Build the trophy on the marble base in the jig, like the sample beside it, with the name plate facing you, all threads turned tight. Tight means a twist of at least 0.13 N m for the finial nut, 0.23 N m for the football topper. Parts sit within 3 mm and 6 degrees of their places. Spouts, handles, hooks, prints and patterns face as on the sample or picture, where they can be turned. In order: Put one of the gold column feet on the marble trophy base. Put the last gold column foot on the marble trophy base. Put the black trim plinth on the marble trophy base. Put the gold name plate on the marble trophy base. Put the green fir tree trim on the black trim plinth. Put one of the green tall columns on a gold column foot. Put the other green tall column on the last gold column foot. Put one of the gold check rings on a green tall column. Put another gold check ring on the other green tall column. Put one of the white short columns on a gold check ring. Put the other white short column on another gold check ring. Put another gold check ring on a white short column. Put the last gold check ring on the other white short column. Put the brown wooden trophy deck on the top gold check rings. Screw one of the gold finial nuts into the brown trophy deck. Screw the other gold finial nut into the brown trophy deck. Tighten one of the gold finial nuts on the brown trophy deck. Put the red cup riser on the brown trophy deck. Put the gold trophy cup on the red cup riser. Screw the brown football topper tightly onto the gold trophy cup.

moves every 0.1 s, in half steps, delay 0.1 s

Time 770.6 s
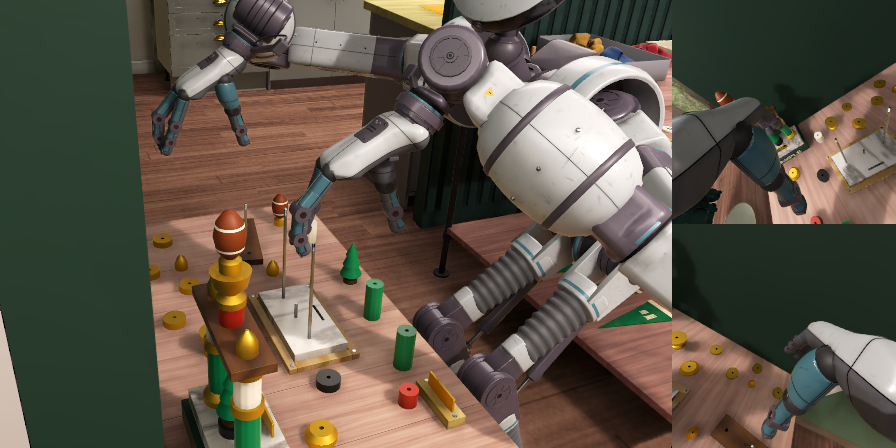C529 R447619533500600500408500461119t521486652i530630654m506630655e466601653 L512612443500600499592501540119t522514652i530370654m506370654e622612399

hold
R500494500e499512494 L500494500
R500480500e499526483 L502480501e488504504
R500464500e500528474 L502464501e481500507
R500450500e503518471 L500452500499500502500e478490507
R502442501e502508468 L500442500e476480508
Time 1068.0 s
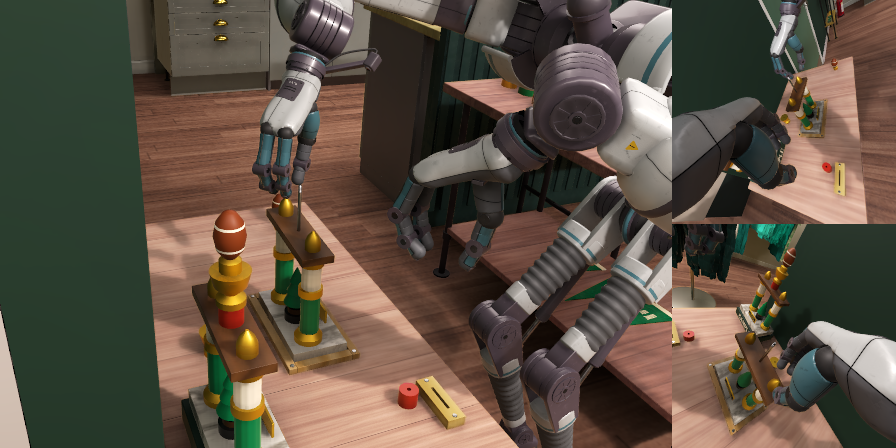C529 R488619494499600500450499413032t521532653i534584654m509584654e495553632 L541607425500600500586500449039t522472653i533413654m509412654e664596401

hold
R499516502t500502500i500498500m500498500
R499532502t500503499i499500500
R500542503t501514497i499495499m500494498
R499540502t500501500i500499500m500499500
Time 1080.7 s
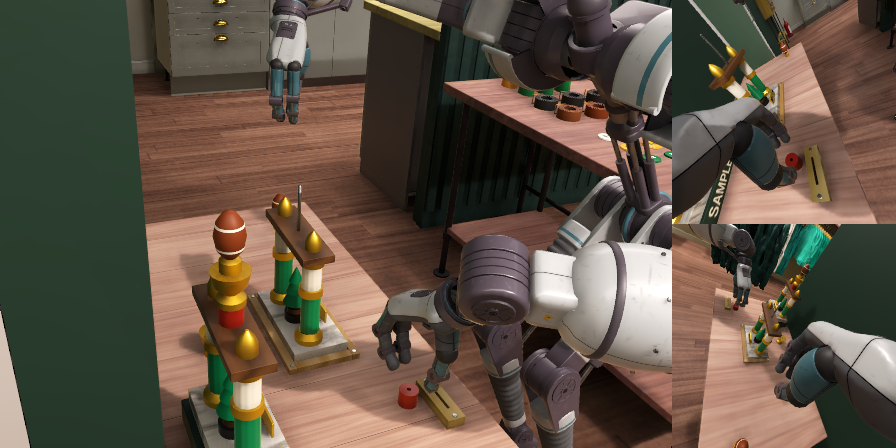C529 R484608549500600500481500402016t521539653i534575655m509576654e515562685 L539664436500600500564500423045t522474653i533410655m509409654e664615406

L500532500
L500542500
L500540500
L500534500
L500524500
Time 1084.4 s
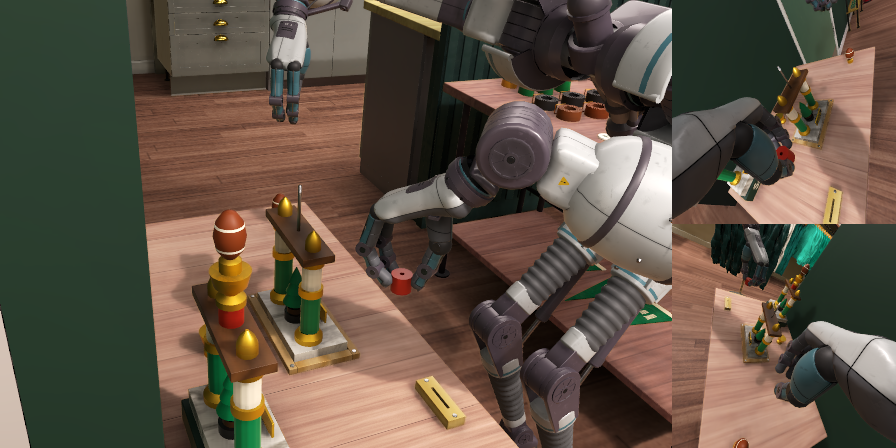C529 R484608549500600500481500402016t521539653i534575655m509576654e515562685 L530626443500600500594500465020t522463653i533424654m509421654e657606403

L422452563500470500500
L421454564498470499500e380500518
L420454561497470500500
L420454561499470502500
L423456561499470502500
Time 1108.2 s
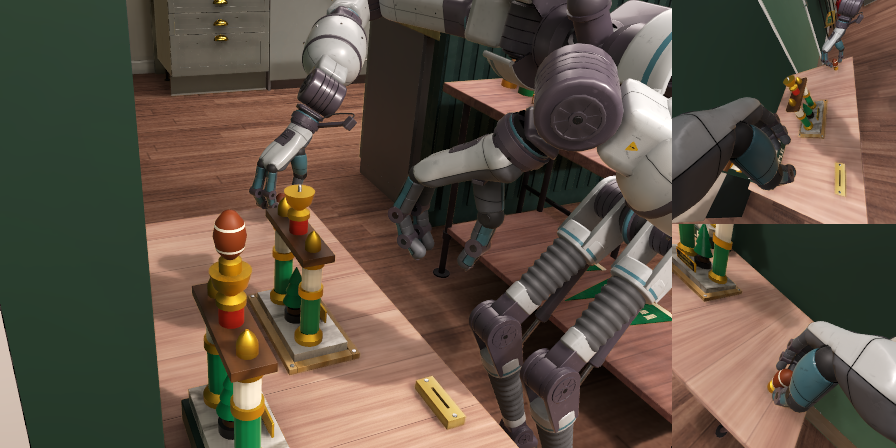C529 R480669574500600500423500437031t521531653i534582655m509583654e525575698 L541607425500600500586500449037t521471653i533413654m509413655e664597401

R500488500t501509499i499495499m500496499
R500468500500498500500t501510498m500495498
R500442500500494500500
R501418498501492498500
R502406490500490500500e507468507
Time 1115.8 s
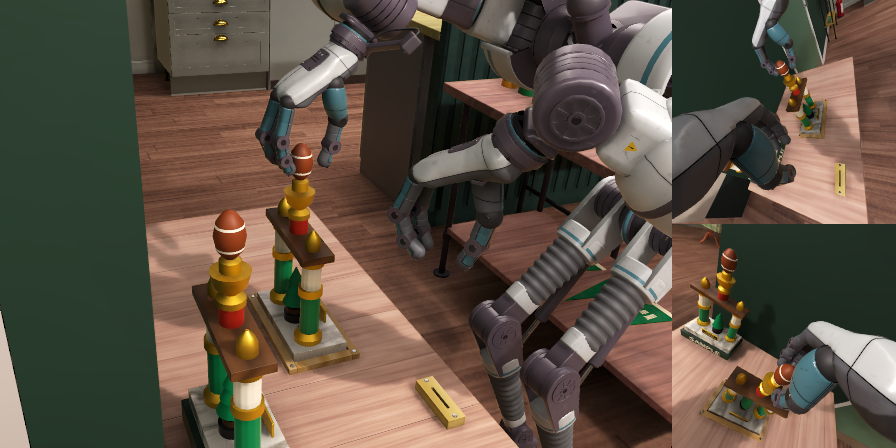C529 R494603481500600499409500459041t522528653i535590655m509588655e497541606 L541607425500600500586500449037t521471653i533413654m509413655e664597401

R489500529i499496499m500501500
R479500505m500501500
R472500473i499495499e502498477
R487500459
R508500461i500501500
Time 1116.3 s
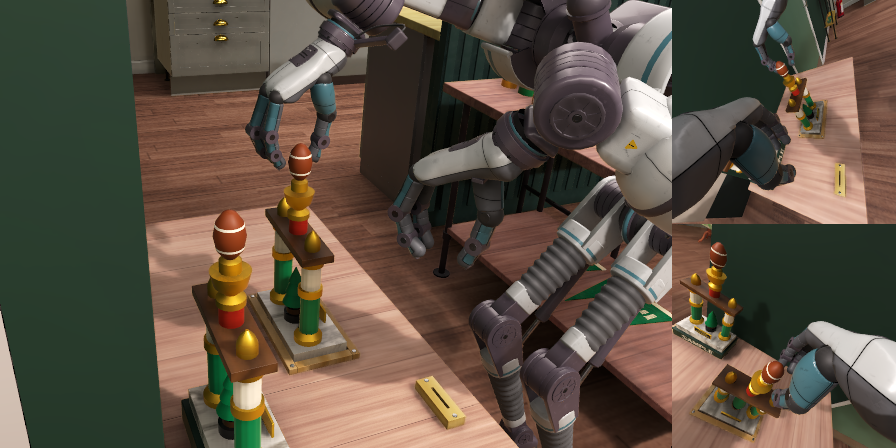C529 R489603483500600500409500459039t522528653i534587654m509587654e497542609 L541606425500600500586500449037t521471653i533413654m509413655e664597401

R514500466
R514500466
R529502476t503504500
R543502491t503505500
R526500508t501504500e502492504
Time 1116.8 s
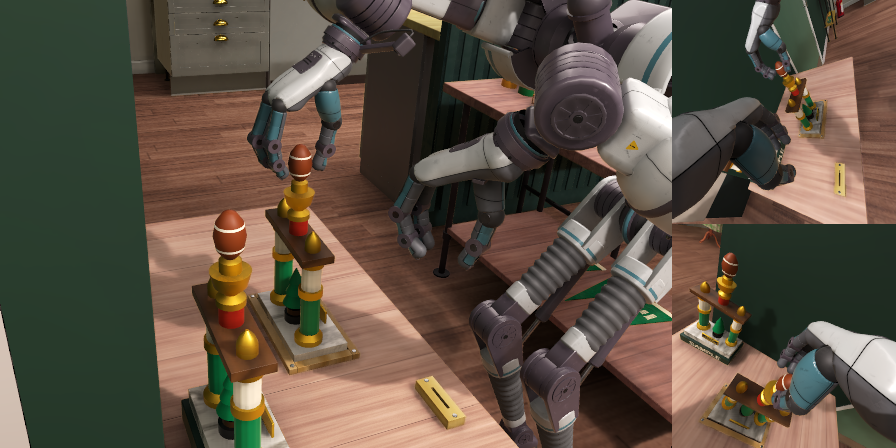C529 R493603475500600500409500459041t521526653i534588654m509587654e498542600 L541607425500600500586500449037t521471653i533413654m509413655e664597401

R500498522t500501500e501490520
R488500531t499499500e497500529
R489500534m499496499e497502529
R488500531m499495499
R486500527
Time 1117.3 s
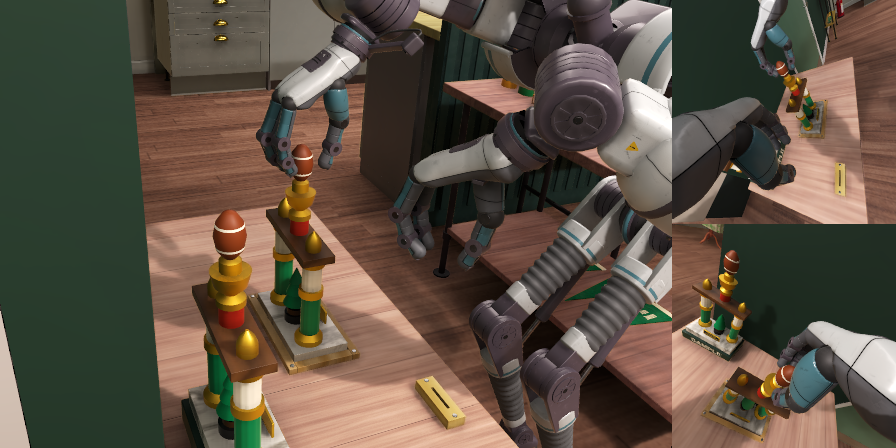C529 R495603479500600500409500459040t522529653i534589655m509590655e497541605 L541607425500600500586500449037t521471653i533413654m509413655e664597401

R489500529i499496500m500499500
R489500529m500501500
R479498505i499494499
R474500474
R487500459i500499500e502498465
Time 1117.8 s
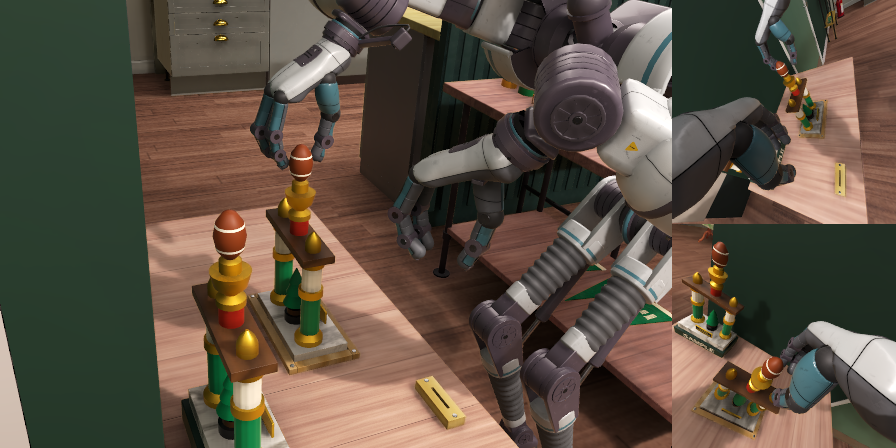C529 R491603485500600499409500459038t522529653i533587655m509587654e497542611 L541607425500600500586500449037t521471653i533413654m509413655e664597401

R508502461i500501500e505494462
R514500466e506490463
R516500467t503503500i500501500e505494465
R528500478t503504500
R543502491t503505500
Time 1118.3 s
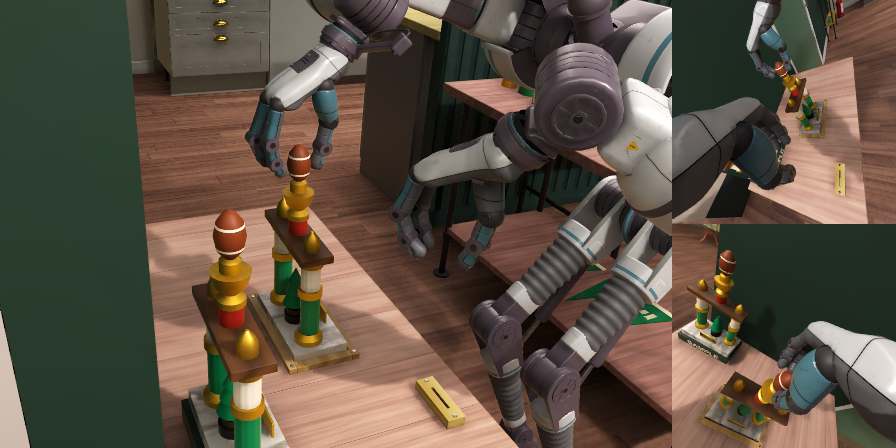C529 R492603476500600500409500459041t520525653i533587654m509587654e498541602 L541607425500600500586500449037t521471653i533413654m509413655e664597401

R526500508t501503500
R500498522t500501500
R488498531t499499500m500497500
R490500532
R489500529m500496499
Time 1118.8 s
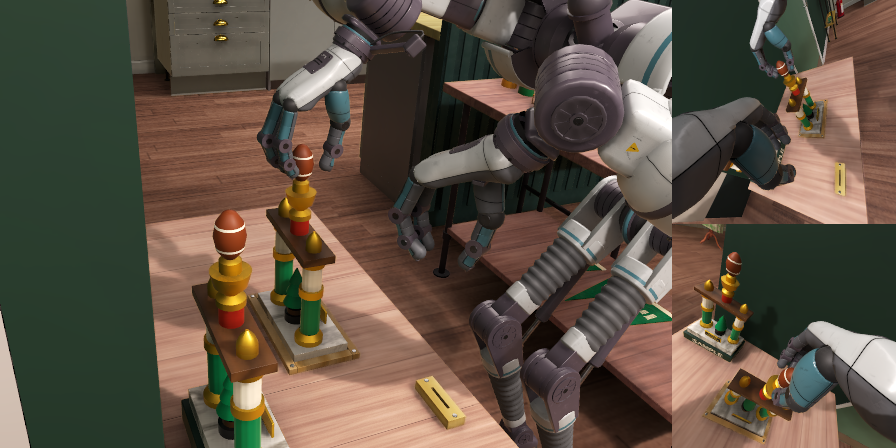C529 R495603478500600500409500459039t522529653i533587654m509590655e497541603 L541607425500600500586500449037t521471653i533413654m509413655e664597401

R485500529m501496499e499496529
R488500531m500499500
R489498529i500496499m500501500
R481498503i500495499
R472500473
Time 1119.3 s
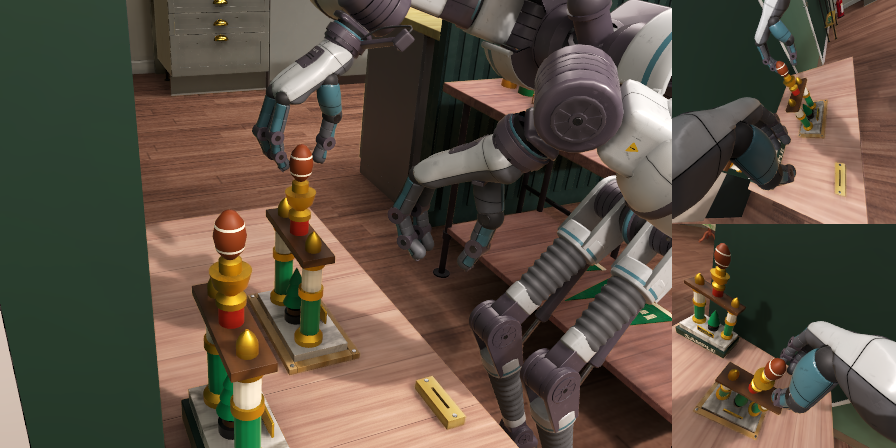C529 R492603485500600500409500459039t521529653i534590655m509586655e497542611 L541607425500600500586500449037t521471653i533413654m509413655e664597401

R486502461i500499500
R506502463i500501500
R514500466e505494465
R517500465t503503500e506492463
R530500475t504504500e506492470
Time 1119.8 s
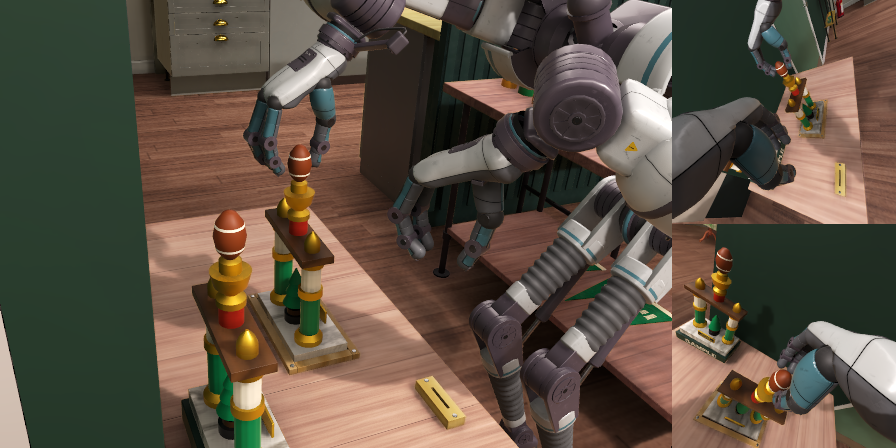C529 R491603478500600500409500459041t519525653i534587654m509587654e497542604 L541607425500600500586500449037t521471653i533413654m509413655e664597401

R542500488t503505499e504492483
R526500508
R500498522t499500500
R487500532
R489500534m500496499
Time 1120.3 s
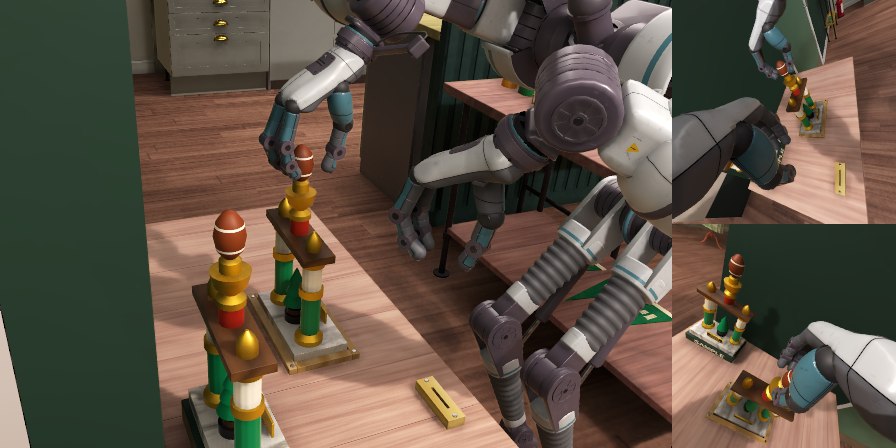C529 R496603476500600500409500459039t522530653i534587654m509591655e498541601 L541607424500600500586500449037t521471653i533413654m509413655e664597401

R488500531m500495499
R488500528i499499500
R488500531i499497500m500499500e499498529
R489500529i499496500m500501500e500494527
R481498503i499495500
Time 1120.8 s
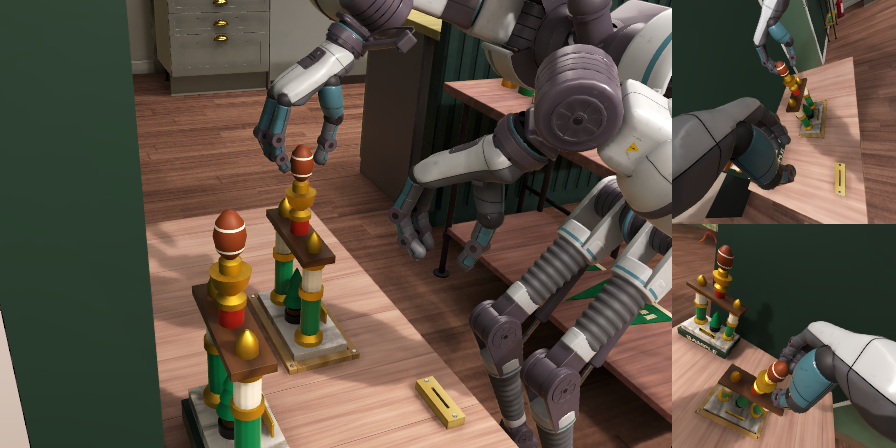C529 R493603483500600500409500459040t521528653i534591655m509586654e497542609 L541607425500600500586500449037t521471653i533413654m509413655e664597401

R474498474i499495500
R486502461i500499500
R505502462i500501500
R514500466
R516500467t504503500e505496465
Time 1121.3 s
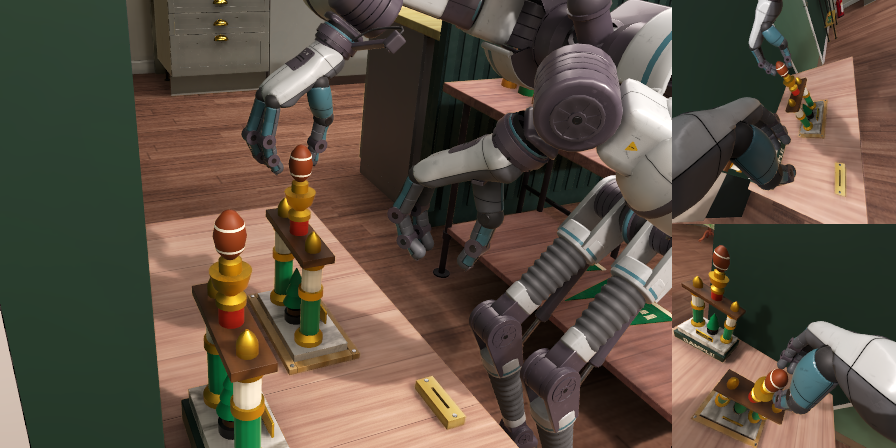C529 R490603479500600500409500459041t518526653i533586655m509587654e497542606 L541607425500600500586500449037t521471653i533413654m509413655e664597401

R530500475t504504500e506492470
R542500488e507488480
R527500507
R501500523t500500499
R487500532t499500500
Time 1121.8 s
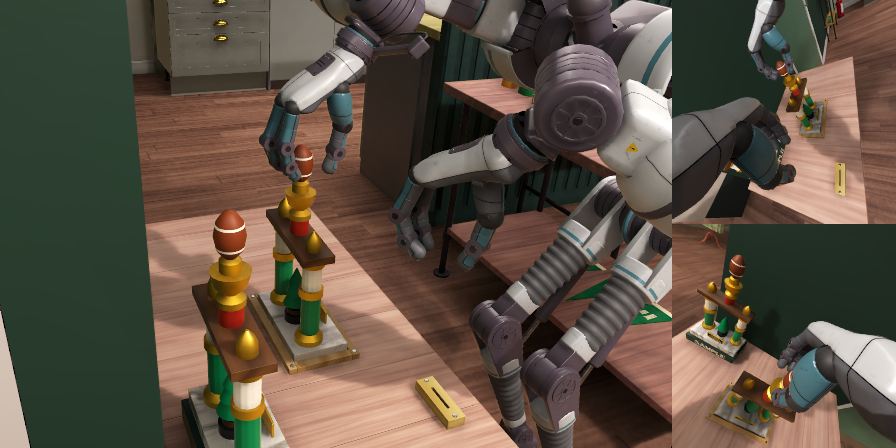C529 R497603475500600500409500459039t522529654i533587655m510590655e498541600 L541607424500600500586500449037t521471653i533413654m509413655e664597401

R490500532t499499500m499496499
R495500521
Rm499496499
Ri500497499m500499500
Ri500496499
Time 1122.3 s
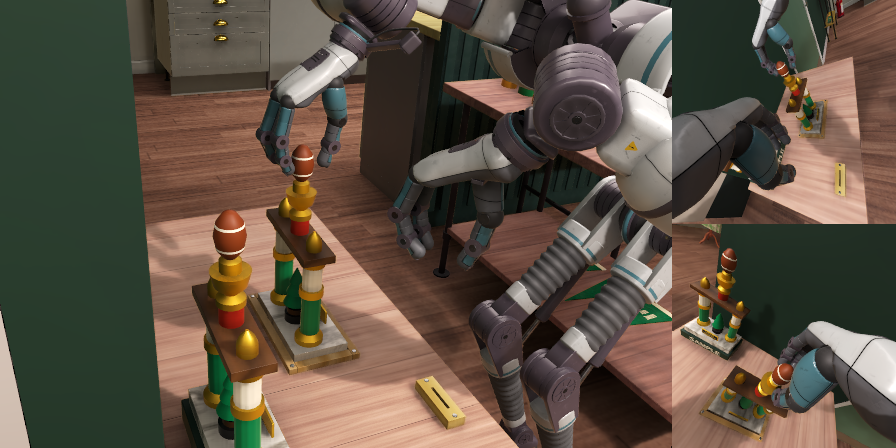C529 R495603480500600499409500459040t521529653i534590655m509587654e497542606 L541607425500600500586500449037t521471653i533413654m509413655e664597401

R500500503i500496499m501501500
R495498511i500496499
R488498521i499495499
R488500531e500494527
R489500529i499495499e499496529
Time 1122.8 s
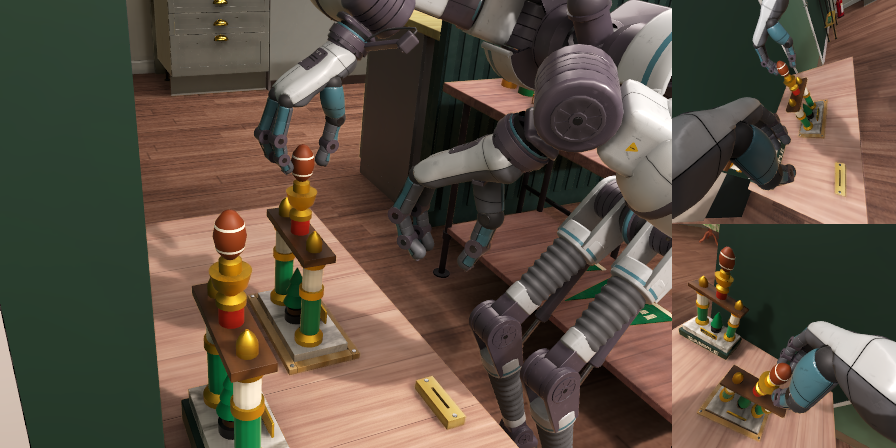C529 R494603482500600500409500459040t521529653i534589655m509588654e497542608 L541607424500600500586500449037t521471653i533413654m509413655e664597401

R481498503i499495499
R474500474i499495499
R486500461i500499500
R508502461i501502501
R515500464i501503501
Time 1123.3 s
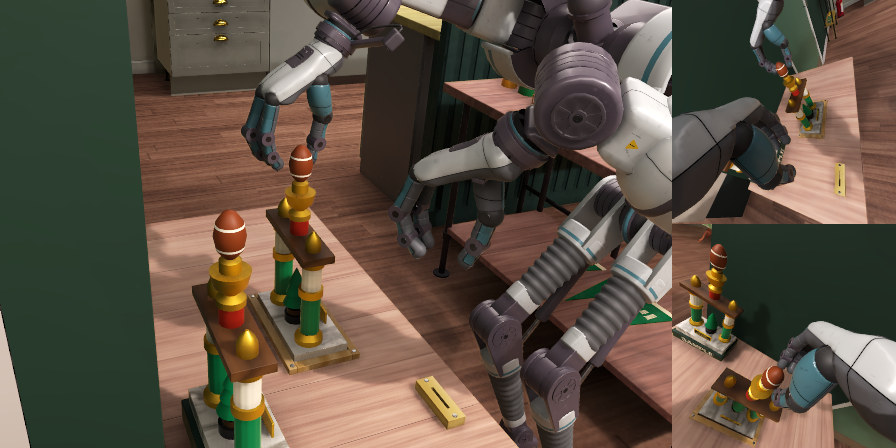C529 R489603481500600500409500459038t520528653i533584654m509588654e497542607 L541607425500600500586500449037t521471653i533413654m509413655e664597401

R514500466t503503500e506492463
R529500476t504504499i500501500
R543500491t503505499
R526502508
R500500522t500501500
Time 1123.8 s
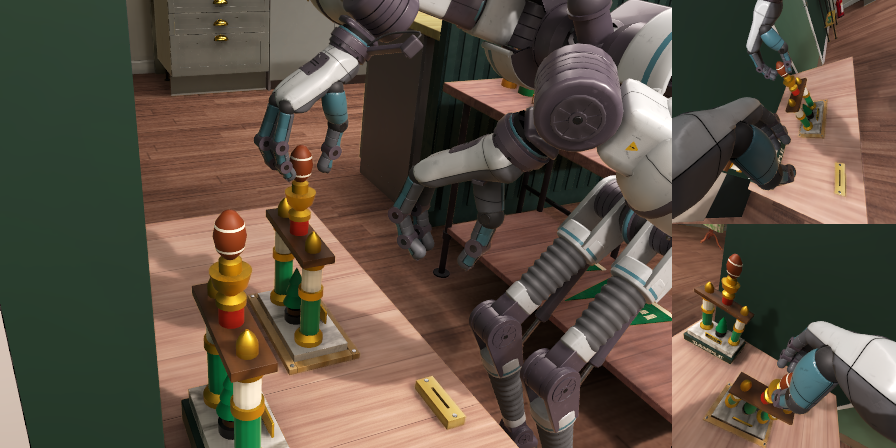C529 R496603474500600500409500459039t522528653i534587654m510588654e498541600 L541607425500600500586500449037t521471653i533413654m509413655e664597401

R488500531t499499501m499497500
R489500534m499496499
R488500531m499495499e498498530
R488500528m499496499e499496529
R489498529m500499500
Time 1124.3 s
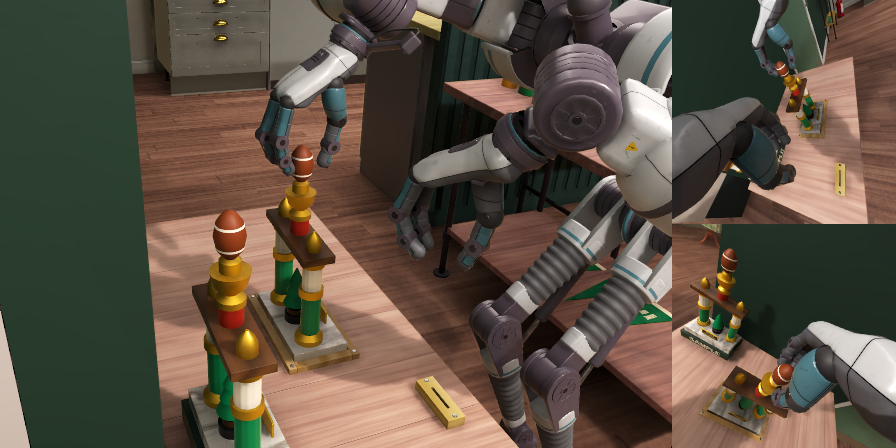C529 R494603481500600499409500459040t521528654i534590655m509587654e497542606 L541607425500600500586500449037t521471653i533413654m509413655e664597401

R489498529i499496500m500501501
R479498505i499495499m501501500
R473500476
R484502460
R506502460i500501500e505494462
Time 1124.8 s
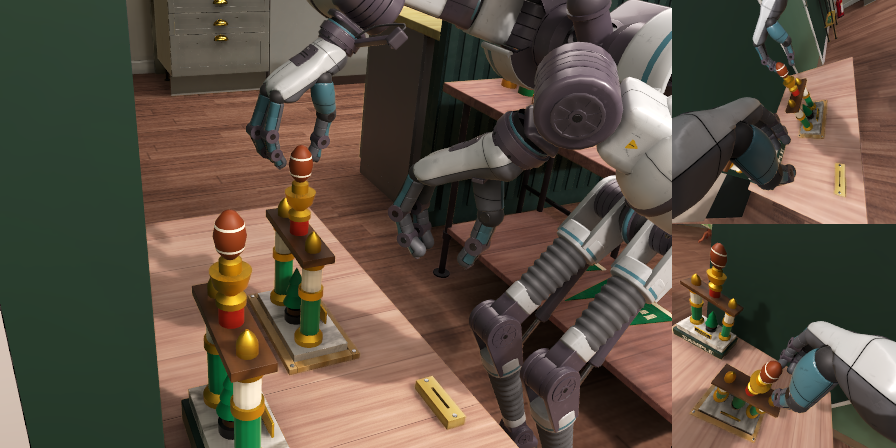C529 R490603483500600500409500459038t521528654i533586654m509587654e497543609 L541606425500600500586500449037t521471653i533413654m509413655e664597401

R515500464
R516500467t504503499
R529502476t504504499
R543502491t503505499
R527500507
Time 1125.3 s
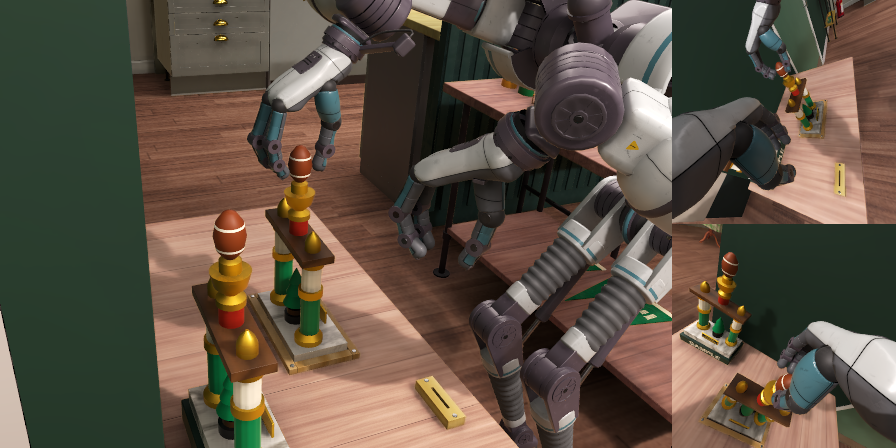C529 R493603475500600500409500459040t521527653i533587654m509587654e498542600 L541607425500600500586500449037t521471653i533413654m509413655e664597401

R500498522t499500500e499496519
R488498531e498494530
R490498535
R488500531m499496499
R485500529i500499500m499496499
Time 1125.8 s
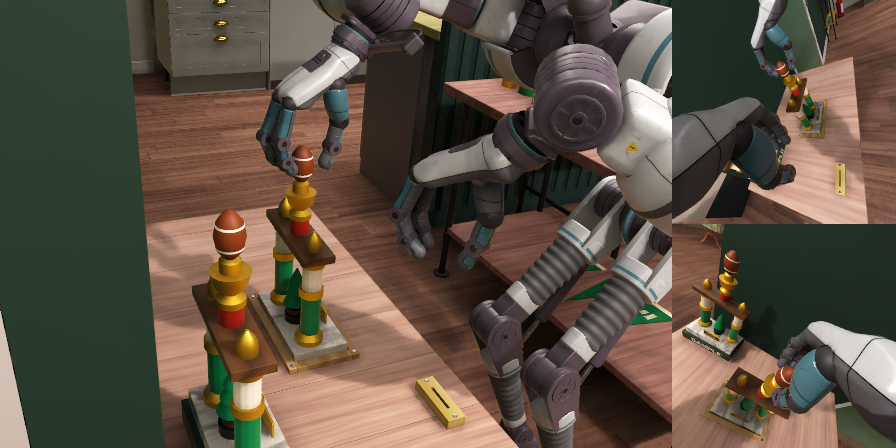C529 R495603479500600500409500459040t521529653i534588654m510590655e497541605 L541607425500600500586500449037t521471653i533413654m509413655e664597401

R488502531m499499500
R489500529i499496500m500501500
R481500503i499495500
R472498473e502498477
R487500459i500499500
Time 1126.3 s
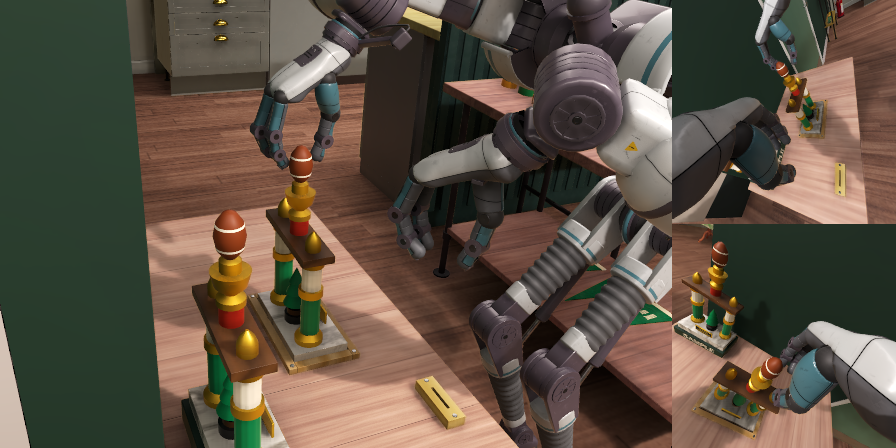C529 R491603485500600499409500459038t521529653i533587655m509587654e497543611 L541607425500600500586500449037t521471653i533413654m509413655e664597401

R508500461i500501500
R516502467
R514502466t504503501
R527502475t504504500
R542502488t504505500e507488480
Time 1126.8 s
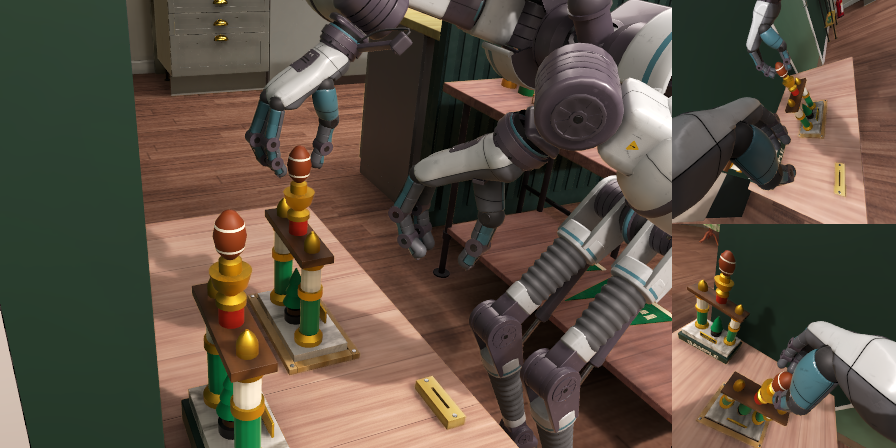C529 R492603476500600500409500459042t519525653i533587655m509588654e497542602 L541607425500600500586500449037t521471653i533413654m509413655e664597401

R528502510t502504500
R501498523t499500500
R487498532m500497500
R489500534m500496500
R488500531m500495500
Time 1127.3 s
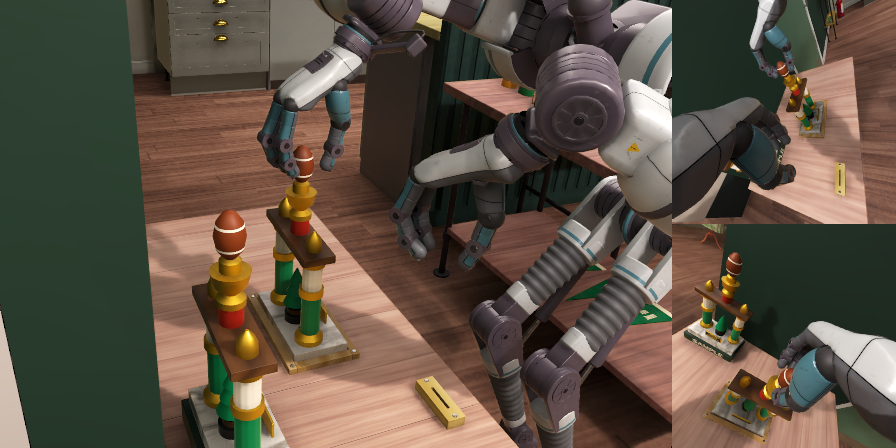C529 R496603478500600500409500459040t522529653i533587655m509591655e498541603 L541607425500600500586500449037t521471653i533413654m509413655e664597401

R486500527
R489502529m500499500
R489500529i500496499m500501500e499498529
R479500505i500495499e501496506
R474498474i500495499
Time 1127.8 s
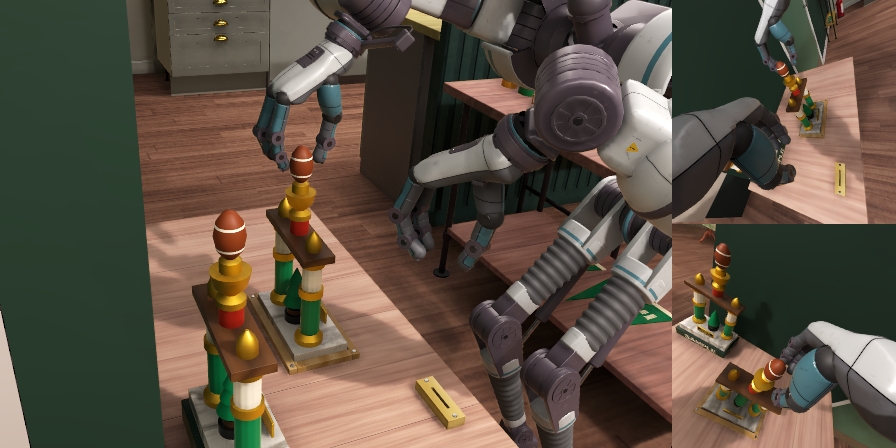C529 R492603485500600500409500459039t521529653i534590655m509586655e497542611 L541607425500600500586500449037t521471653i533413654m509413655e664597401

R486502461i500499500
R508502461i500501500
R514500466
R514500466t504503500
R527502475t504504499e505494472
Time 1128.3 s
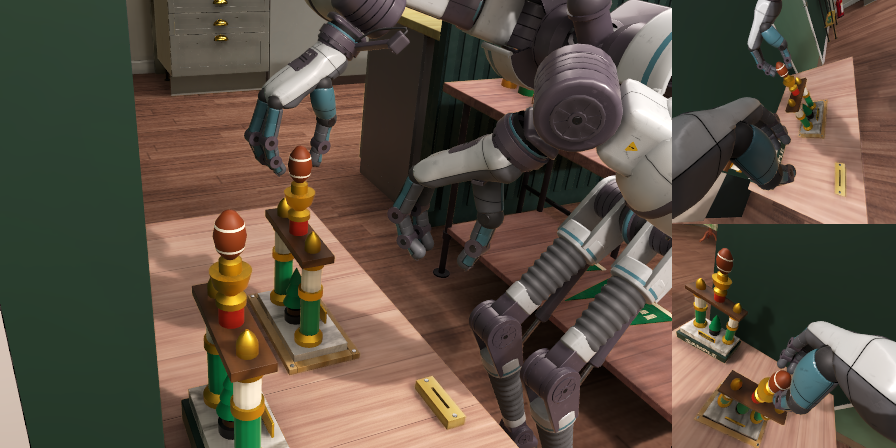C529 R491603478500600500409500459041t518525654i534587654m509587655e497542604 L541607425500600500586500449037t521471653i533413654m509413655e664597401

R542502488t504505499e505490482
R528500510t502503499e502492504
R501498523t499500500e499496519
R487498532
R489500534m499496498
